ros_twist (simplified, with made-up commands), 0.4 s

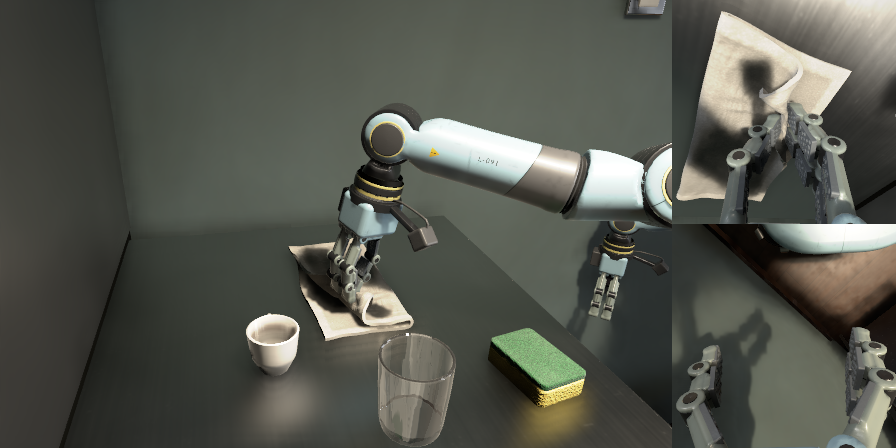R 288 -177 658, 0 0 -100, 0 100 0, 104. L 597 510 946, 19 10 -98, 33 93 16, 4. Camera 286 1052 1322, 48 -78 -40, -85 -53 2

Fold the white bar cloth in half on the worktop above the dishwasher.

right_twist: {linear: {x: 0.000, y: 0.000, z: 0.000}, angular: {x: 0.00, y: 0.00, z: 0.00}}
right_gripper: {position: 0.104}
left_twist: {linear: {x: 0.001, y: 0.015, z: -0.005}, angular: {x: -0.01, y: 0.01, z: 0.01}}
left_gripper: {position: 0.028}
